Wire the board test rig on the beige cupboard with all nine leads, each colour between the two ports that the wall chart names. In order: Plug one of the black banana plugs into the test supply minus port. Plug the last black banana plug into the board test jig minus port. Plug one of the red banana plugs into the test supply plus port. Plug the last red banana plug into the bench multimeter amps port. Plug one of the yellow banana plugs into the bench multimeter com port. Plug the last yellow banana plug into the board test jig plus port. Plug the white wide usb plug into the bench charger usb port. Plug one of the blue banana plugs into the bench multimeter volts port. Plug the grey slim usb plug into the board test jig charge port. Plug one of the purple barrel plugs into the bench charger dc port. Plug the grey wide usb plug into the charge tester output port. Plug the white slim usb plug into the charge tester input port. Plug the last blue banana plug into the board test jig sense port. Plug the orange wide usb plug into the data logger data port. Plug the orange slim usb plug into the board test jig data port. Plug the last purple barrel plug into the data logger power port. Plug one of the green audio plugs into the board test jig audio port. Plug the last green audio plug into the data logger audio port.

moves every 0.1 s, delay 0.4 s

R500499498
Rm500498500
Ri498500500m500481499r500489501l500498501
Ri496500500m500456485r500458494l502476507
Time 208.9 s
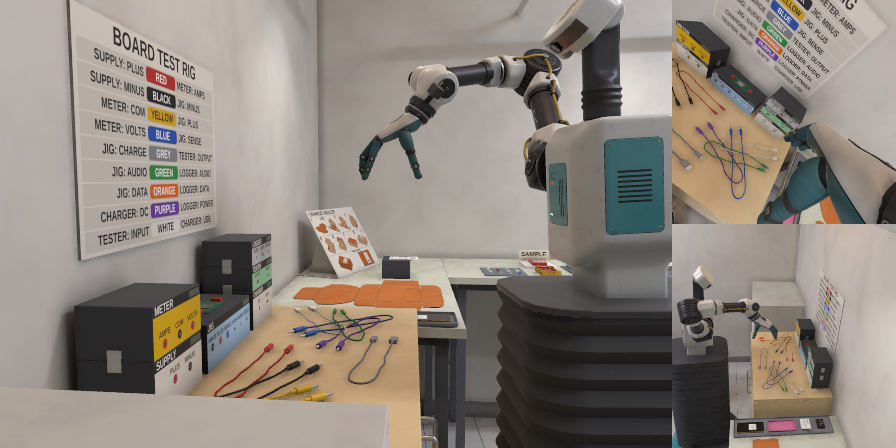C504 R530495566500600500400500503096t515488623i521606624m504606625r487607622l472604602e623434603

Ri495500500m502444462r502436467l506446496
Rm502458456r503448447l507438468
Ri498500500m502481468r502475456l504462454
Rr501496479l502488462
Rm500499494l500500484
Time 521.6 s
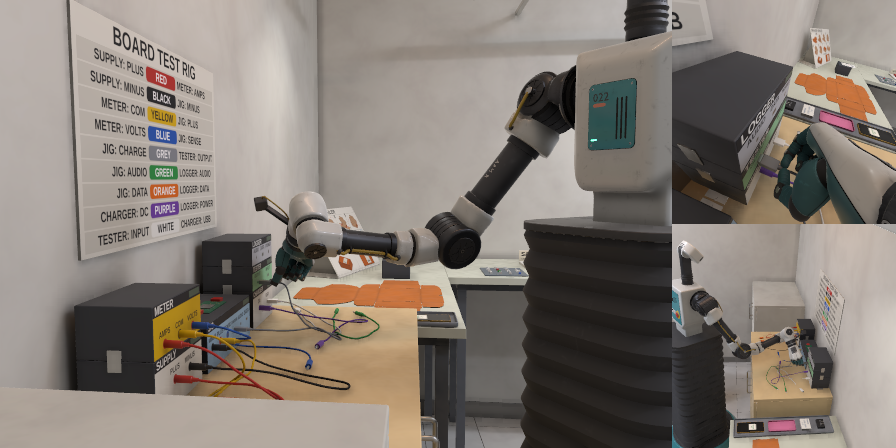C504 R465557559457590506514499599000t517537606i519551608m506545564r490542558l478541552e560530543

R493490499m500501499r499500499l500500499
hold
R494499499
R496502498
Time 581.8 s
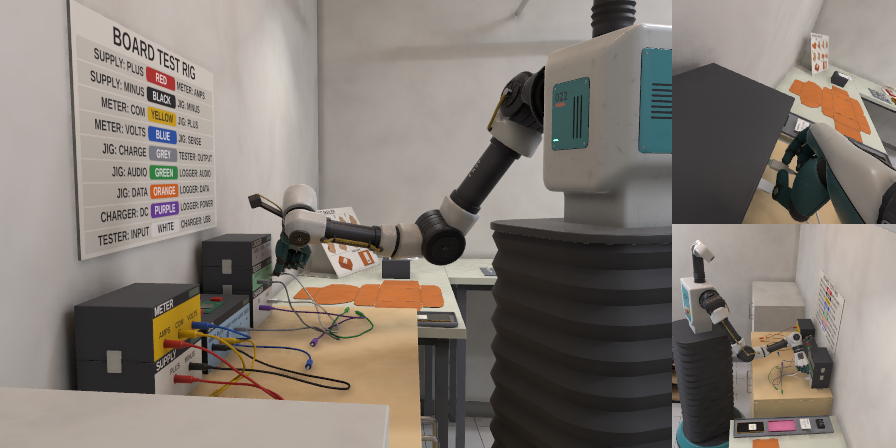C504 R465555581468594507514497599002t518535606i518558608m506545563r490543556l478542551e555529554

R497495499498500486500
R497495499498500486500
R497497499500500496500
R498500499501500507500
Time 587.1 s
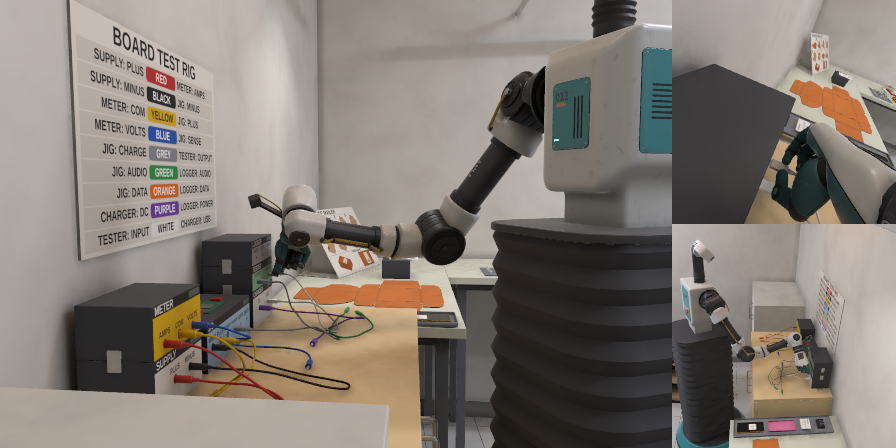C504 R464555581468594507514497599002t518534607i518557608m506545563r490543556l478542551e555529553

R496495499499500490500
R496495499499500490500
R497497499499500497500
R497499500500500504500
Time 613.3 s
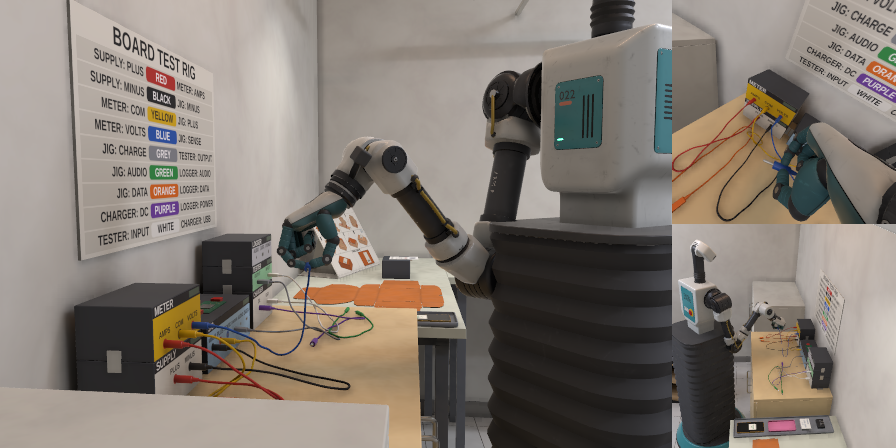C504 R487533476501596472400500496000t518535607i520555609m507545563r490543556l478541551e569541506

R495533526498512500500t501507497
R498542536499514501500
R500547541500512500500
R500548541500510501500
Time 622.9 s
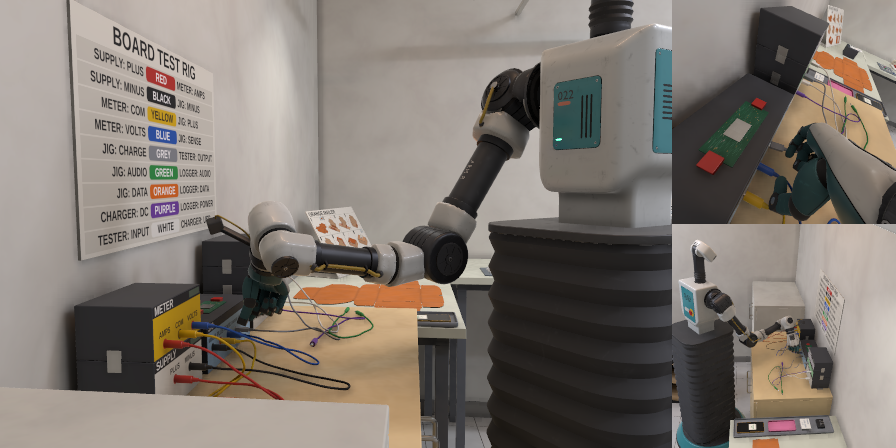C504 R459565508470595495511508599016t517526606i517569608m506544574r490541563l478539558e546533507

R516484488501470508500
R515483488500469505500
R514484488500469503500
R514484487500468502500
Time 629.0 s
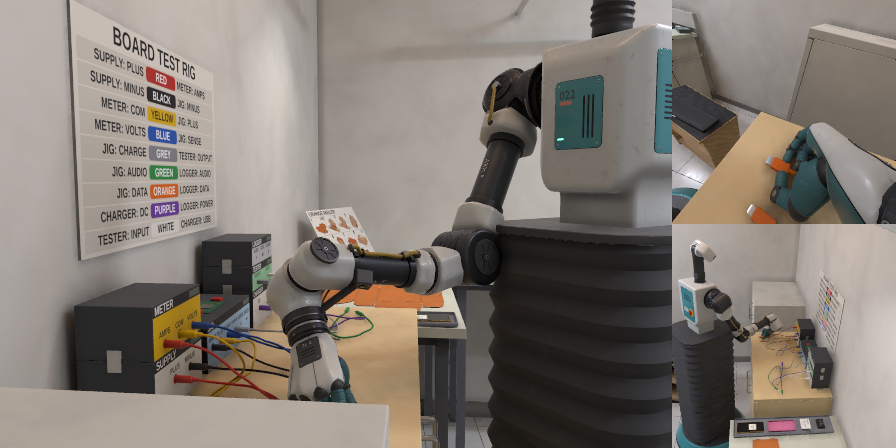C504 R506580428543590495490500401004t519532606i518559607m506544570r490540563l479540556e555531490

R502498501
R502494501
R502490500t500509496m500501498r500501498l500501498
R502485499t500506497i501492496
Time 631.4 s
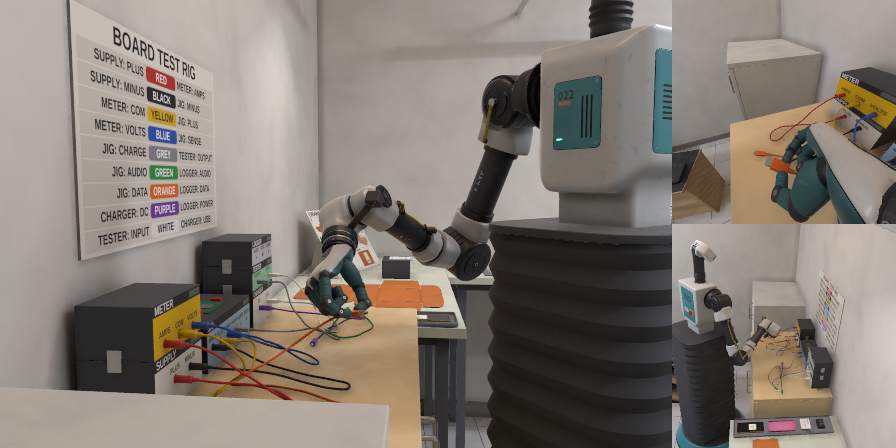C504 R506553471542579456427500432004t518533606i519559609m506545563r490543556l478541551e567537550

Rr500500501
hold
hold
hold
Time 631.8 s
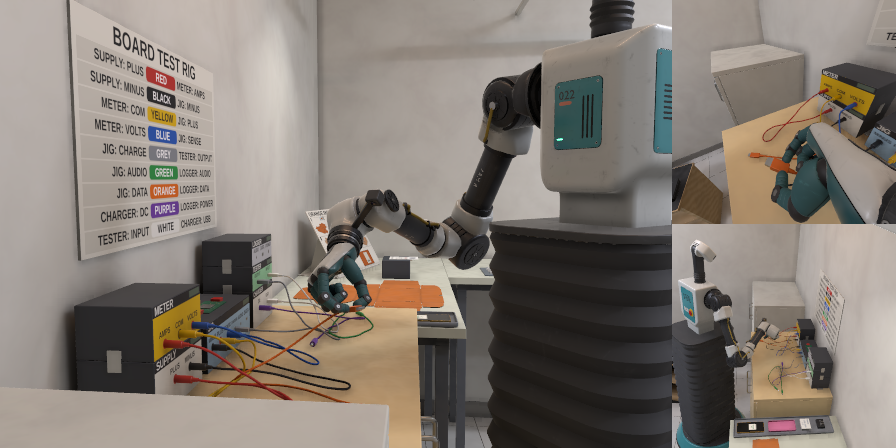C504 R506552474539577449421500439004t518533606i518559609m506545563r490543556l478541551e569533561

hold
R500500498
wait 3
B500500499
B500500491
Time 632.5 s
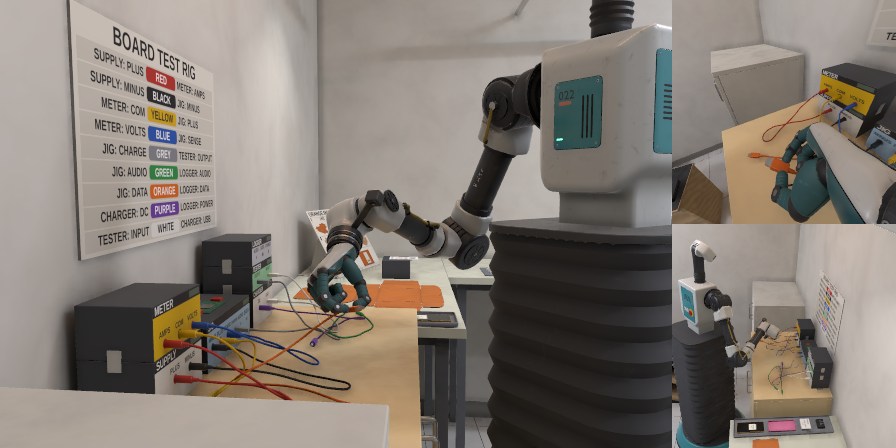C504 R506552474539577449421500439004t518533606i518559609m506545563r490543557l478541552e569533561

B500500476
B500500458
B500500444
B500500434
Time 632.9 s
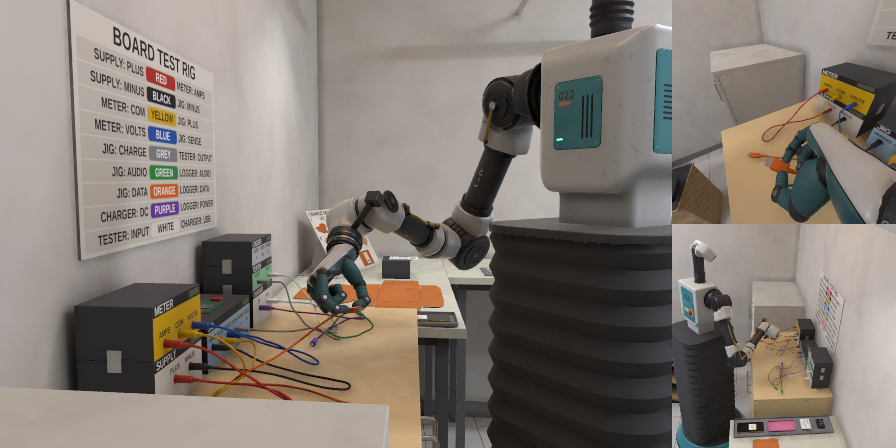C504 R506552474539577449421500439004t518533606i518559609m506545563r490543557l478541552e569533561

B500500431
B500500434
B500500442
B500500454
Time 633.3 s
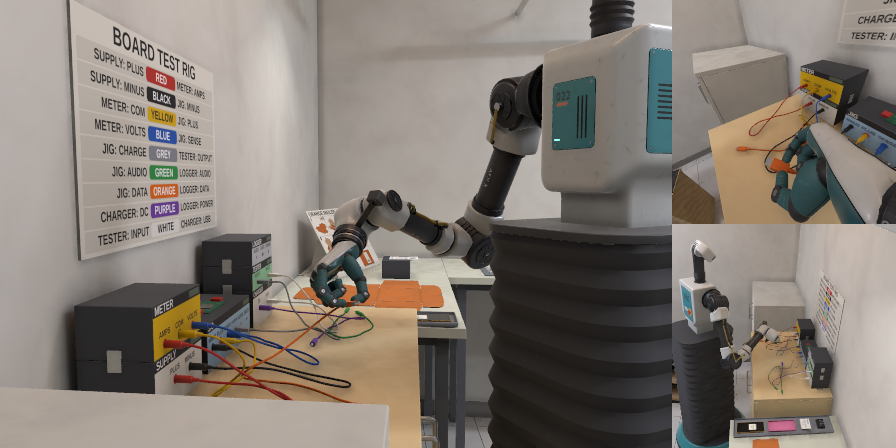C504 R505552488532577444413500450004t518533606i518559609m506545563r490543557l478541552e577533565

B500500471
hold
hold
hold
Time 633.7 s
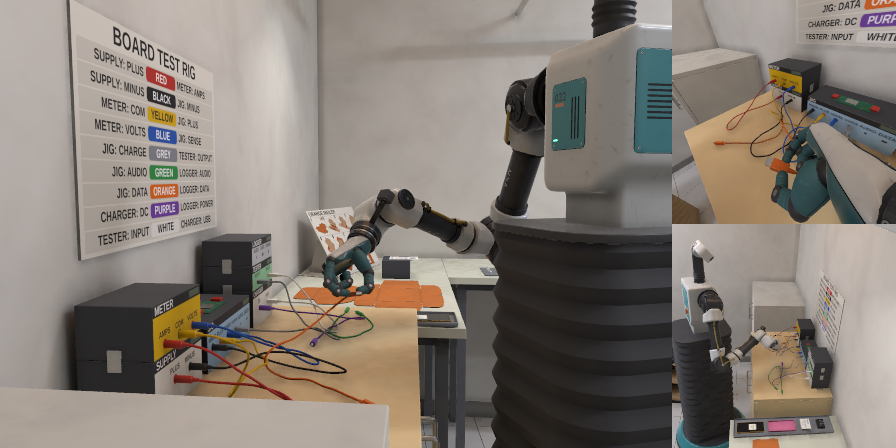C504 R508552507521577439406500466004t518533606i518559609m506545563r490543557l478541552e593533570

hold
hold
hold
hold
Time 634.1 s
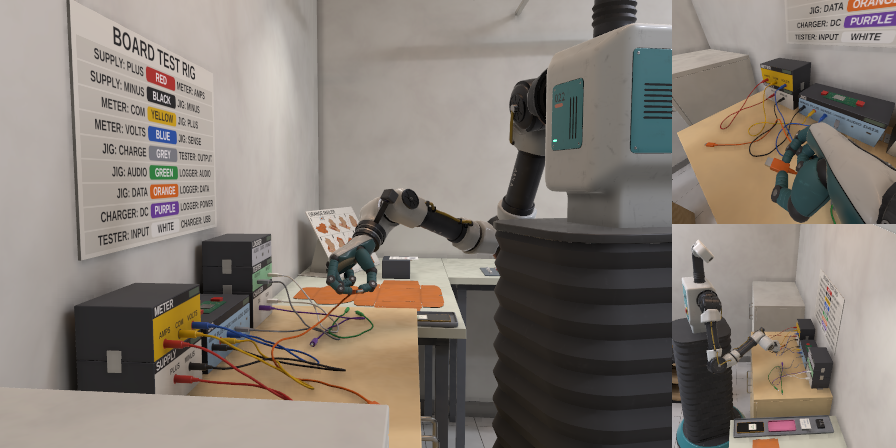C504 R508552510519577439405500470004t518533606i518559609m506545563r490543557l478541552e598533570

R500498503498506500500
R499498508496513499500
R499498514495521499500
R499497517493526499500
R499496517493529500500
R499496518493529500500t500505498i501493496r500500499
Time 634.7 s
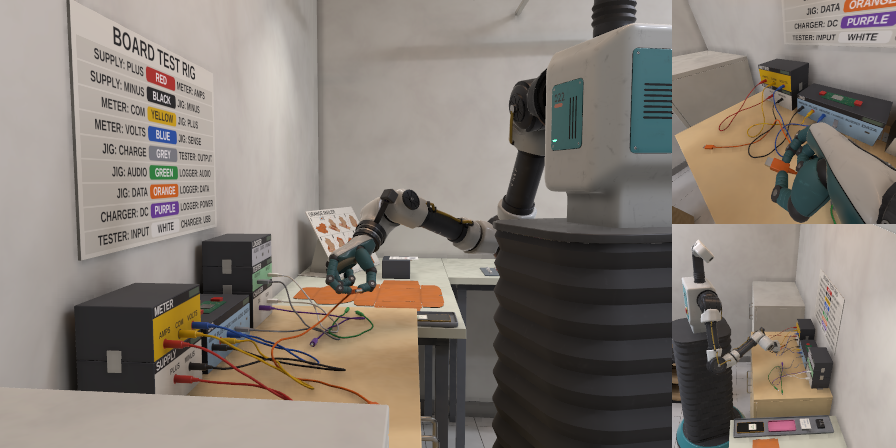C504 R508552511517576437404499473004t518533606i518559609m506545563r490543557l478541552e598533571

R498495518494530501500t500506497i501492495
R498496519495530501500i502491495l501500499
R498496520497531501500t501508496i502490494
R498496521499531500500t501509496i502489494
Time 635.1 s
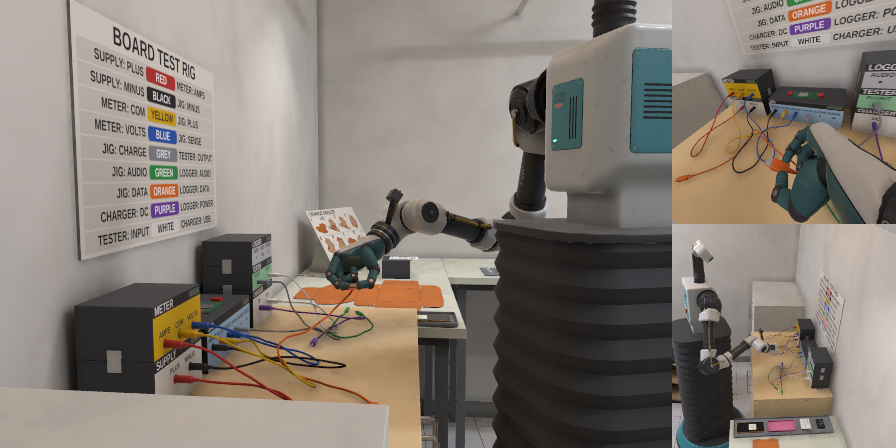C504 R507551517495570429400500507004t518533606i518559609m506545563r490543557l478541552e608530575

R498496523502530499500
R498495526504530497500
R498495530506530495500
R499495533506530494500
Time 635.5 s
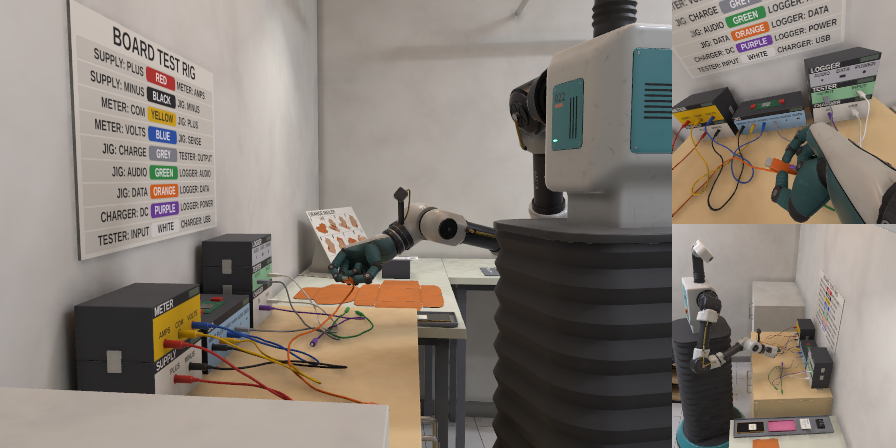C504 R505549525467565432410500544004t518533606i518559608m506545563r490543556l478541551e620532567

R501496535505530494500
R502495536503530496500
R503496535502531497500
R503496534501531498500
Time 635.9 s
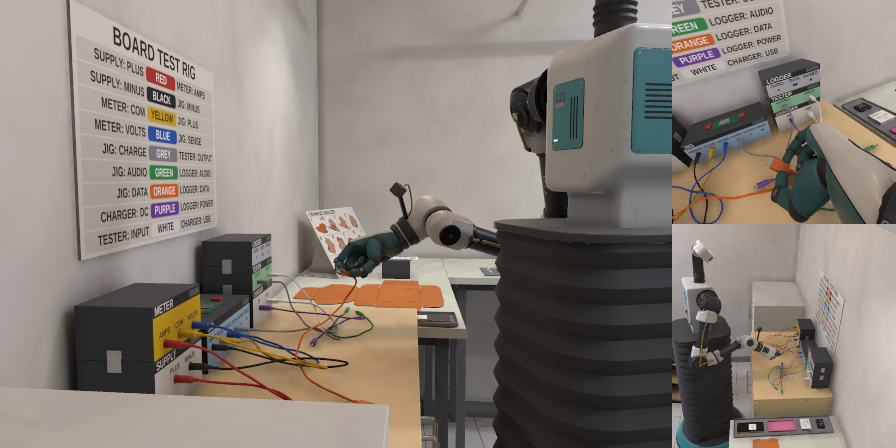C504 R504548536447570452433500574004t518533607i518559608m506545563r490543556l478541551e623538552

R503496532501532499500
R503496530501531499500
R502496527501531499500
R502496526500531499500
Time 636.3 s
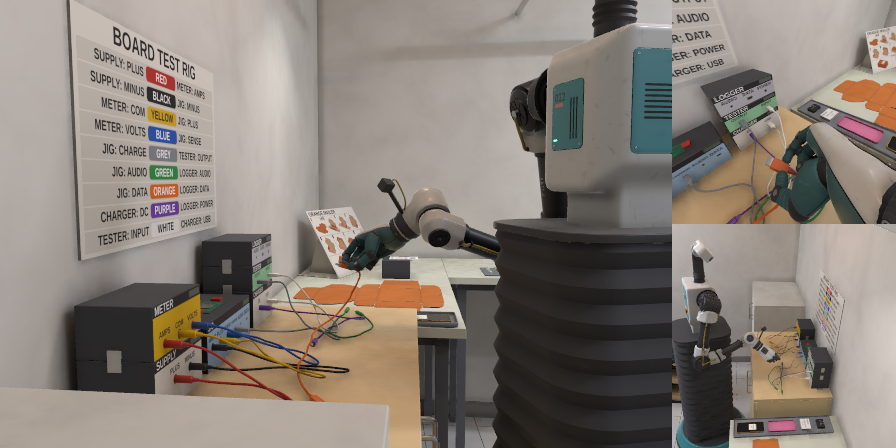C504 R505546551437574476465500594004t518533607i518559608m506545563r490543556l478541551e619540546

R501496523500528499500
R501496521500525499500
R500496516501519499500
R500497511501514500500
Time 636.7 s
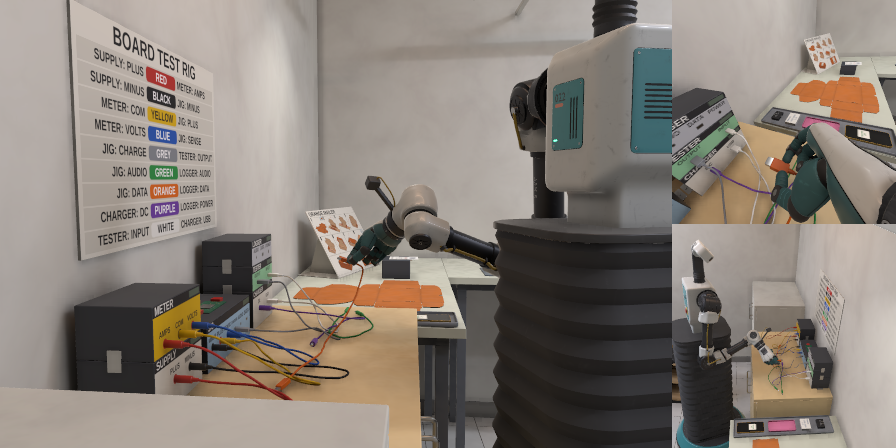C504 R506545563433574503504500600004t518533607i518559608m506545563r490543556l478541551e611542543

R500498506t500506497i502492496
R501498502500503500500t499503498i501494497
hold
Rl500500501
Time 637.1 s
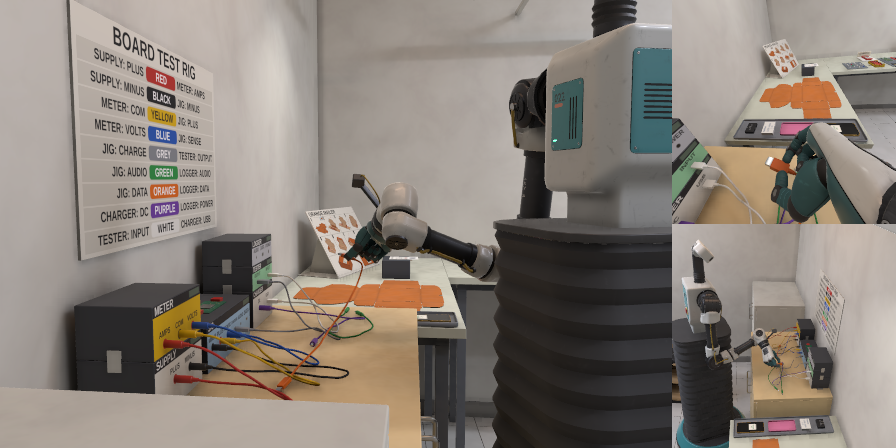C504 R506544572437574523534500594004t518533607i518559608m506545563r490543556l478541551e600543543

hold
R499499498
hold
hold
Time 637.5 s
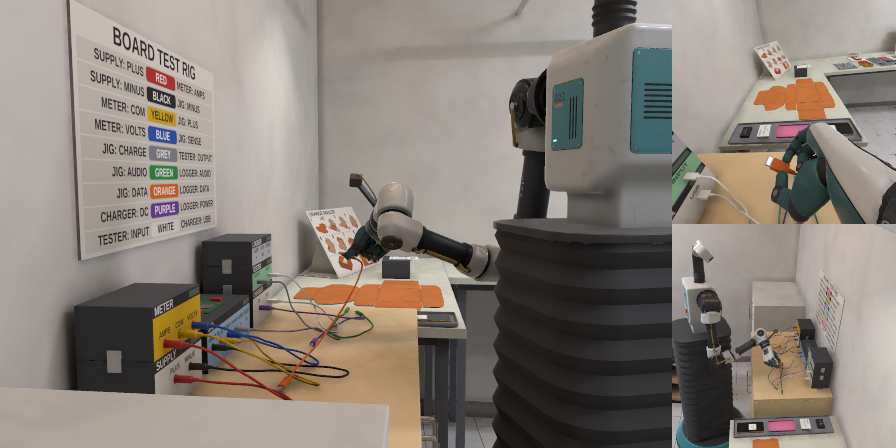C504 R506544573438574525538500593005t518533607i518559609m506545563r490543556l478541551e598543543

hold
hold
hold
hold
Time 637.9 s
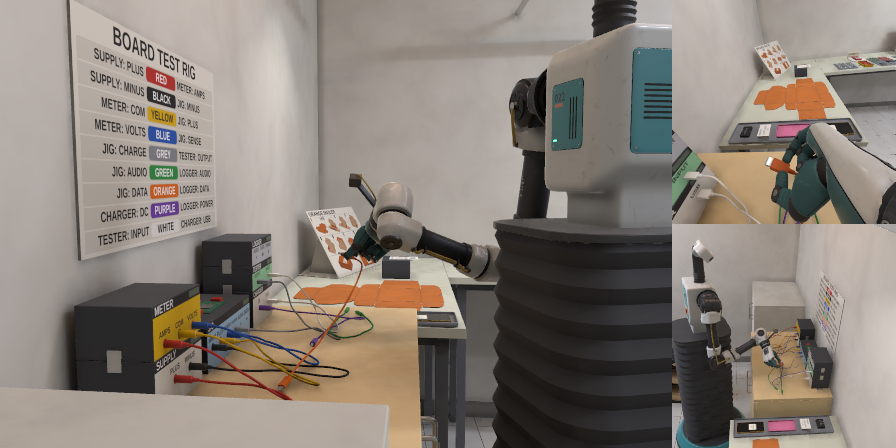C504 R506544573438574525538500593005t518533607i518559609m506545563r490543556l478541551e598543543

hold
R505486499502504503500
R510472499503507507500
R515456498505508511500
R518448498506506512500
R520443498507504513500
R520442498508504514500t500504498
R518441495509509515500t500505497i502492496
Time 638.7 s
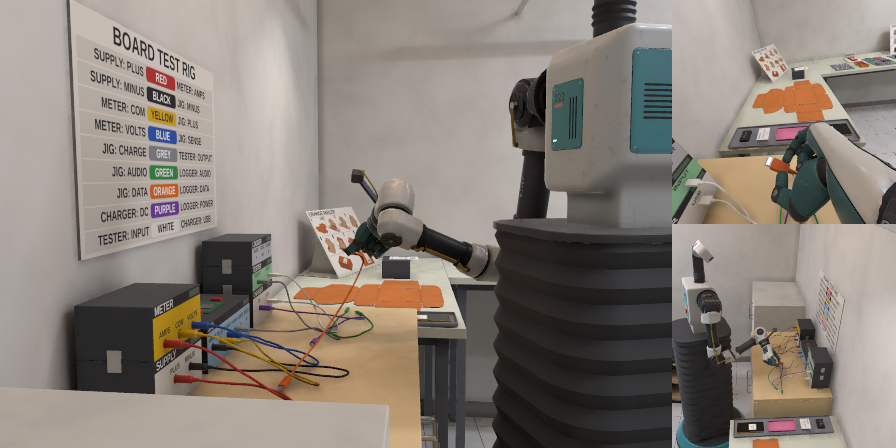C504 R508540573436571529541500591005t518533607i518559609m506545563r490543556l478541551e598543542

R516442492510514515500t500506497i502491495
R514442489509517514500t500507496
R513443487509517512500t500508496i501490494
R511446488508516510500t500509496l500500499
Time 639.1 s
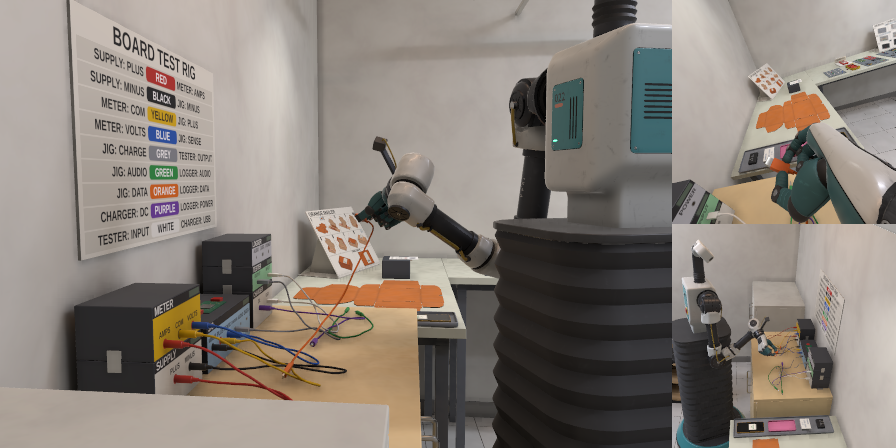C504 R515519573428557539547500588005t518533607i518559609m506545563r490543556l478541551e597544539

R510453489508514508500
R508463492506510506500
R506474494504506503500
R504485497
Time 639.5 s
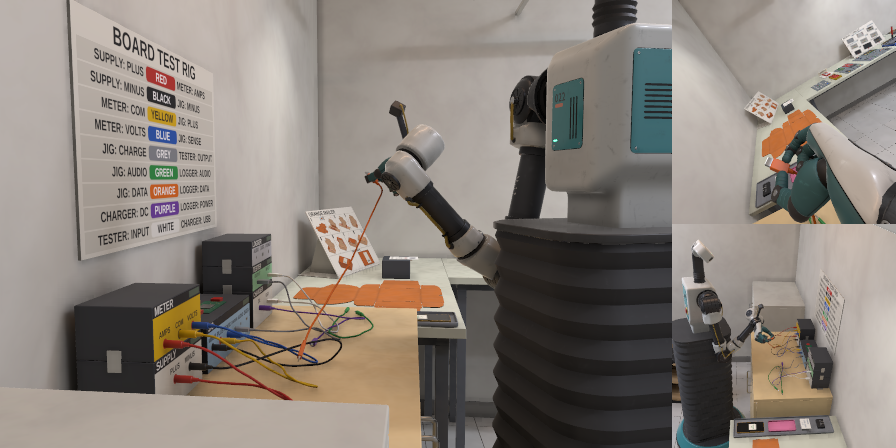C504 R521497571429539558563500577004t518533606i518559608m506545563r490543556l478541551e585543525

Rt501506497i502492496
Rt500503498i501494497
Rl501500501
hold
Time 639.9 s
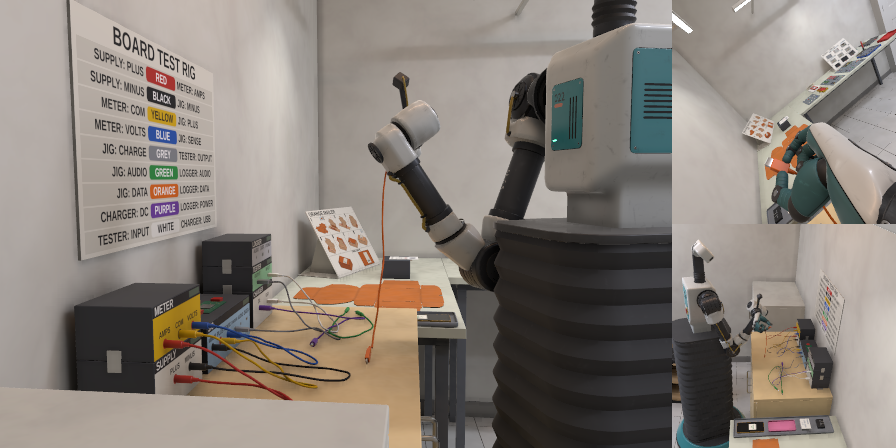C504 R524482569435528571574500568004t517533607i518559608m506545563r490543556l478541551e572539518

hold
hold
hold
hold
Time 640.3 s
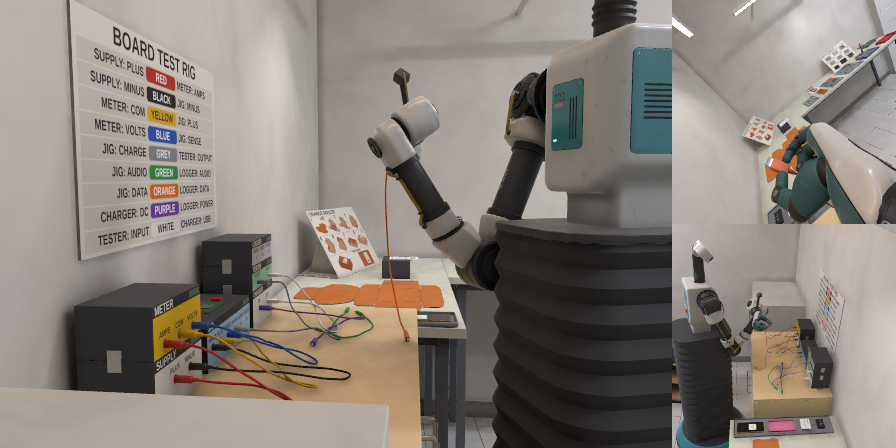C504 R525481569436528571574500567005t518533607i518559609m506545563r490543556l478541551e571539518

hold
hold
hold
hold
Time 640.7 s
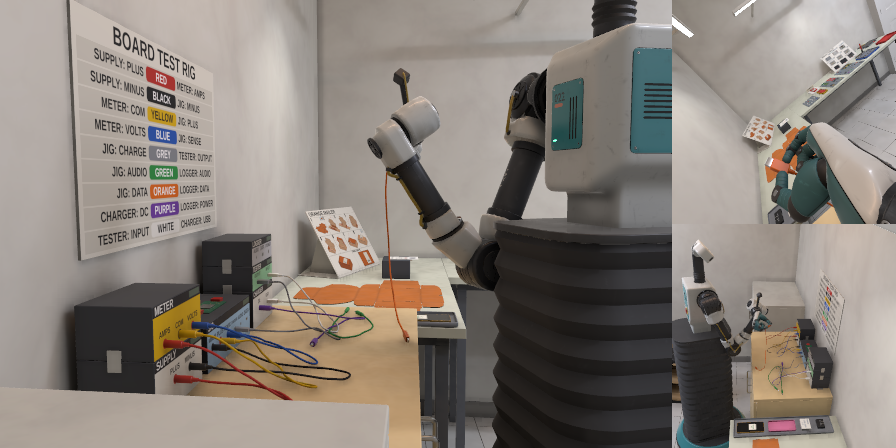C504 R525481569436528571574500567005t518533607i518559609m506545563r490543556l478541551e572539518

hold
R499498498500499500500
R492496495498495498500
R482494491495489495500
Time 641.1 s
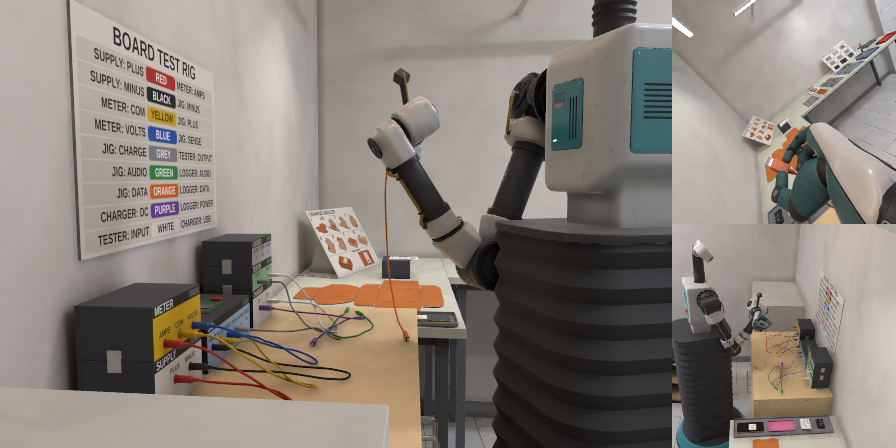C504 R525481569436528571574500567005t518533607i518559609m506545563r490543556l478541551e572539518

R468491486493483493500
R457489482494479493500
R450488480496480495500
R448487479499483497500t500504498
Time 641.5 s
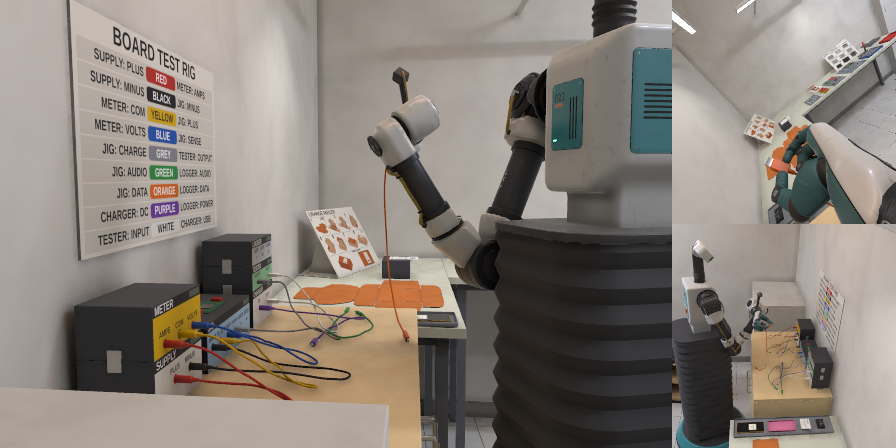C504 R523481568433530568572500570005t518533607i518559609m506545563r490543556l478541551e571538517

R447487479500490499500t500505497i501492496
R447487478500495500500t500506497i502492495
R446490478t500507496i502491494
R449495480t500508496i502490494
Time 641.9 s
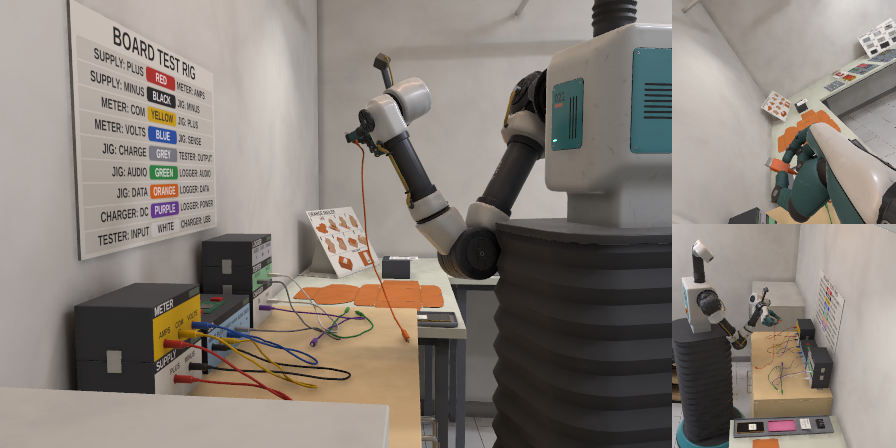C504 R506478561422540548552500585005t517533607i518559609m506545563r490543556l478541551e561532509

R463514491t501509496
R480534504499499499500
R495549514497499495500l500501500
R504552517495500491500t500506497i501492496
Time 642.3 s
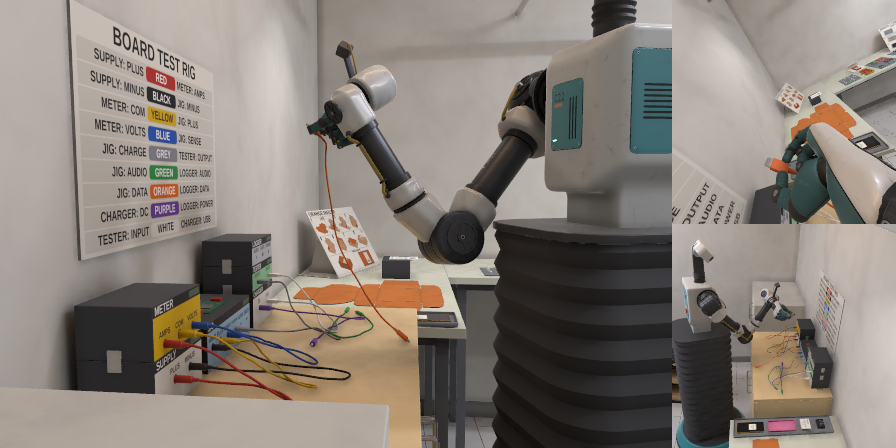C504 R485474553420541543547500588004t517533606i518559608m506545563r490543556l478541551e552525505

R507552517494500488500t500507496i502491495
R507553517493500486500t500508496i502490495
R506553517493500487500t500507496i502491495
R506553518494500488500t501508496i502490495
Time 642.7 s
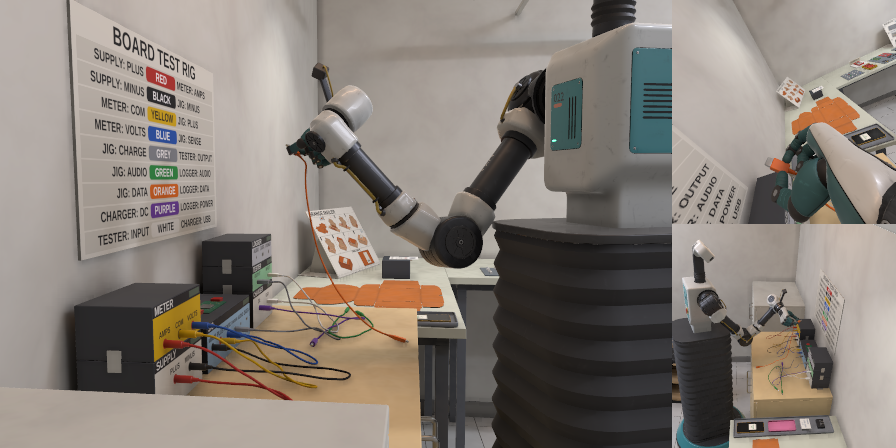C504 R477487554421545541546500589004t518533607i518559608m506545563r490543556l478542551e552527510

R502553517495500489500t501509496i502489494
R496552516494498489500
R488550513493494487500t500507497i501491495
R482545510492489484500t501508496i502490494
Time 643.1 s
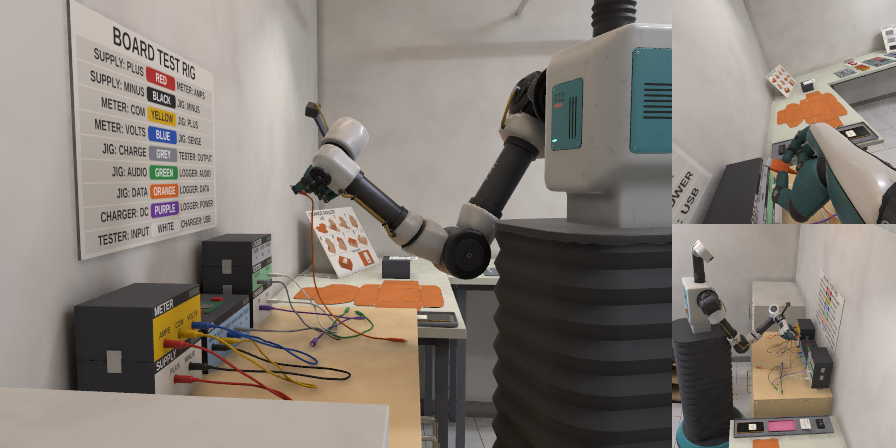C504 R480509561430561537546500589004t517533606i518559609m506545563r490543556l478542551e559533520

R482535507493483482500t501509495
R485525505494479483500
R489517504496478485500
R492513503497480487500
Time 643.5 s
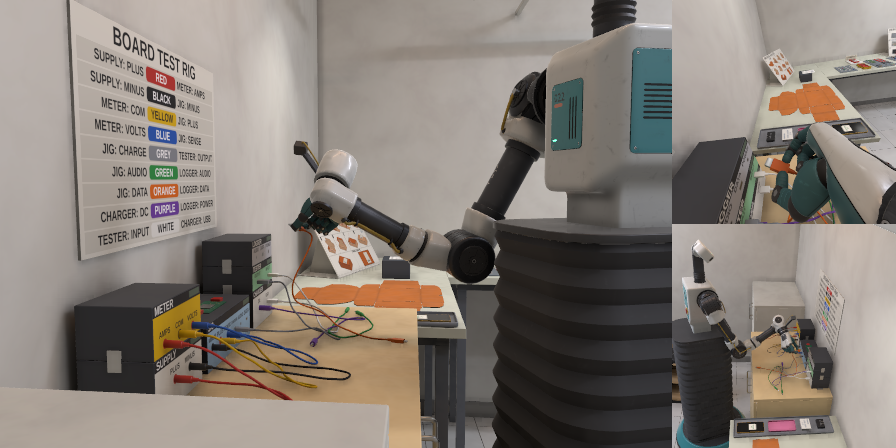C504 R477529567439574528542500591004t517533607i518559609m506545563r490543556l478542551e564536530

R495509502498484490500
R497505501499489493500t501505498i500492496
R499502500500494497500t500503499i499494497
hold
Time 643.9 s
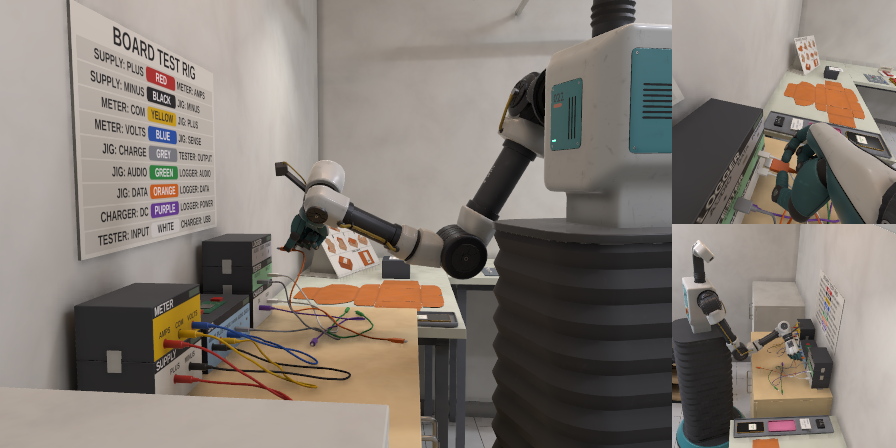C504 R472540568452587509518500598004t517533606i520559609m506545563r490543556l478542551e563535538

Rl501499500
hold
R501498499
hold
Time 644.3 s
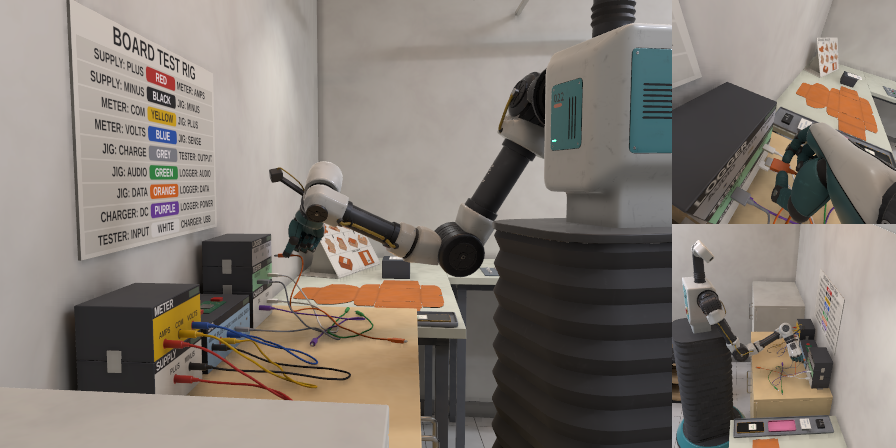C504 R471543569458591501504500600005t518533607i518559609m506545563r490543556l478542551e562534542

hold
hold
hold
R502498499
hold
R502498500
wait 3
R492497500503503500500
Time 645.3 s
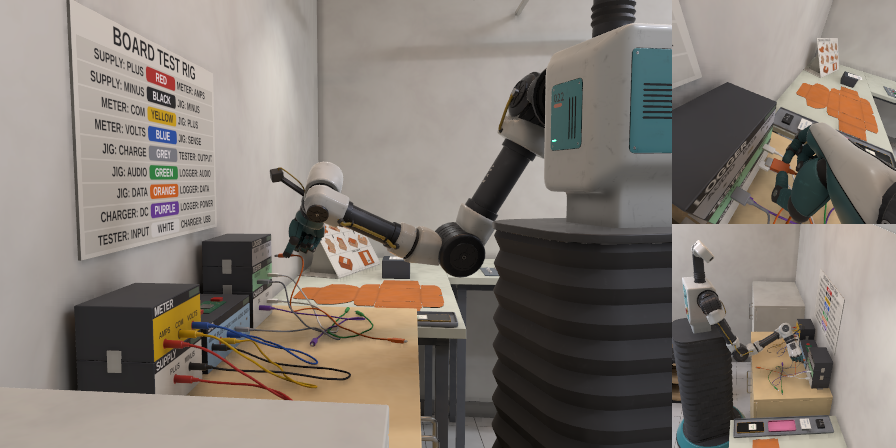C504 R471543569458591502504500600005t518532607i518559609m506545563r490543556l478541551e563534542

R484496501505505500500
R481496501505505500500
R486497500
R493498500
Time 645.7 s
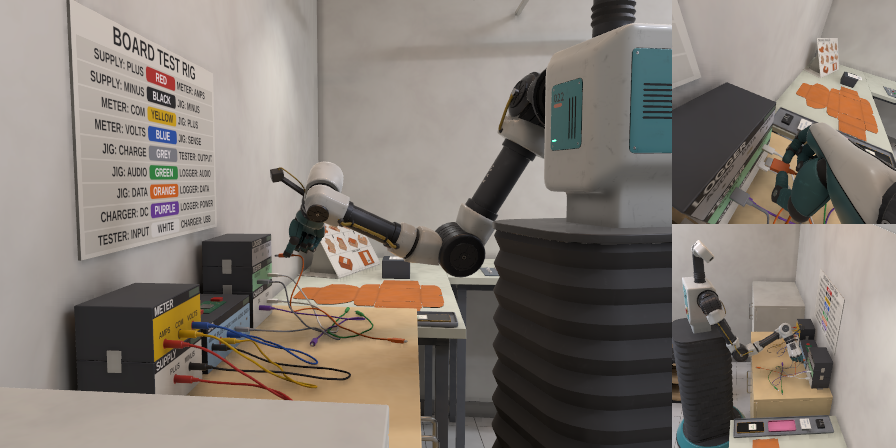C504 R471543569458591502505500600005t518532607i518559609m506545563r490543556l478541551e563534542

hold
R501498500
hold
hold
